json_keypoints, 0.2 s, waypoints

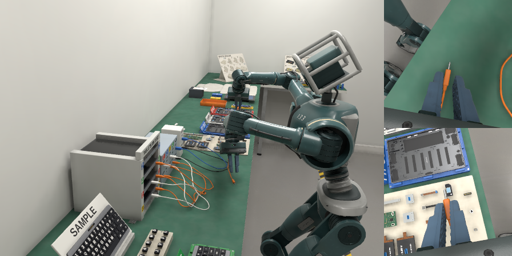R 391 -486 1045, -1 -51 -86, -100 1 1, 8. L 364 -22 876, -16 48 -86, 95 31 -1, 15. Base. Camera 296 1443 1544, 17 -93 -31, -98 -19 4
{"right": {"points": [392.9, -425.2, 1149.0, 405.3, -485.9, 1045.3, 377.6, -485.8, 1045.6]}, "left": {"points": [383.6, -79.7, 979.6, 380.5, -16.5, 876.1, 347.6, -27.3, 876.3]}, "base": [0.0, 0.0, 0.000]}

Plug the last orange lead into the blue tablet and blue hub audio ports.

{"right": {"points": [393.1, -424.5, 1149.8, 401.6, -485.2, 1046.2, 381.6, -485.1, 1046.4]}, "left": {"points": [382.2, -75.2, 961.2, 380.3, -12.4, 857.5, 347.3, -22.7, 857.6]}, "base": [0.1, 0.4, 0.000]}
